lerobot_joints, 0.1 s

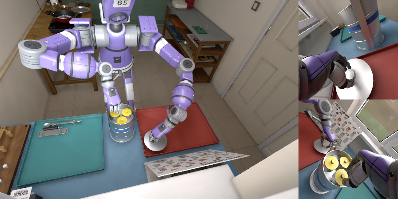R joints 130 37 -110 131 50 -72 84, 448 -51 213, 3 -10 -99, 95 31 0, 17, tips 15 24 124, 15 69 126, 7 43 72, -10 41 65. L joints 98 42 -94 70 116 -45 -61, 572 171 53, 0 0 -100, -33 94 0, 33, tips 15 -22 124, 24 -70 125, 6 -70 125, -10 -42 56. Torso joints 418. Base. Camera 990 -51 879, -65 22 -73, 22 97 10
{"right_j1.pos": 129.8, "right_j2.pos": 36.6, "right_j3.pos": -110.4, "right_j4.pos": 130.9, "right_j5.pos": 50.3, "right_j6.pos": -72.4, "right_j7.pos": 84.3, "right_grip.pos": 18, "right_thumb_x.pos": 15.1, "right_thumb_y.pos": 23.9, "right_thumb_z.pos": 124.3, "right_index_x.pos": 15.0, "right_index_y.pos": 69.4, "right_index_z.pos": 125.7, "right_middle_x.pos": 6.6, "right_middle_y.pos": 43.4, "right_middle_z.pos": 72.0, "right_ring_x.pos": -9.8, "right_ring_y.pos": 40.5, "right_ring_z.pos": 64.8, "left_j1.pos": 97.6, "left_j2.pos": 42.2, "left_j3.pos": -93.8, "left_j4.pos": 69.6, "left_j5.pos": 115.8, "left_j6.pos": -45.1, "left_j7.pos": -60.7, "left_grip.pos": 34, "left_thumb_x.pos": 14.8, "left_thumb_y.pos": -22.3, "left_thumb_z.pos": 124.1, "left_index_x.pos": 23.7, "left_index_y.pos": -69.7, "left_index_z.pos": 125.1, "left_middle_x.pos": 6.1, "left_middle_y.pos": -70.0, "left_middle_z.pos": 125.2, "left_ring_x.pos": -9.9, "left_ring_y.pos": -42.4, "left_ring_z.pos": 56.0, "t1.pos": 418.2, "forward.pos": 0.0, "left.pos": 0.0, "turn_left.pos": 0.0}

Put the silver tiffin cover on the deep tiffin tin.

{"right_j1.pos": 135.0, "right_j2.pos": 41.0, "right_j3.pos": -108.1, "right_j4.pos": 132.2, "right_j5.pos": 57.0, "right_j6.pos": -72.4, "right_j7.pos": 80.6, "right_grip.pos": 21, "right_thumb_x.pos": 15.3, "right_thumb_y.pos": 22.1, "right_thumb_z.pos": 124.2, "right_index_x.pos": 14.9, "right_index_y.pos": 70.7, "right_index_z.pos": 125.6, "right_middle_x.pos": 6.6, "right_middle_y.pos": 43.4, "right_middle_z.pos": 74.0, "right_ring_x.pos": -9.8, "right_ring_y.pos": 40.6, "right_ring_z.pos": 65.1, "left_j1.pos": 105.5, "left_j2.pos": 44.5, "left_j3.pos": -97.7, "left_j4.pos": 78.7, "left_j5.pos": 111.5, "left_j6.pos": -43.4, "left_j7.pos": -46.2, "left_grip.pos": 18, "left_thumb_x.pos": 15.9, "left_thumb_y.pos": -42.2, "left_thumb_z.pos": 119.1, "left_index_x.pos": 22.6, "left_index_y.pos": -60.8, "left_index_z.pos": 123.1, "left_middle_x.pos": 5.4, "left_middle_y.pos": -60.0, "left_middle_z.pos": 122.1, "left_ring_x.pos": -9.9, "left_ring_y.pos": -42.4, "left_ring_z.pos": 55.9, "t1.pos": 416.5, "forward.pos": 0.0, "left.pos": -0.1, "turn_left.pos": 0.0}
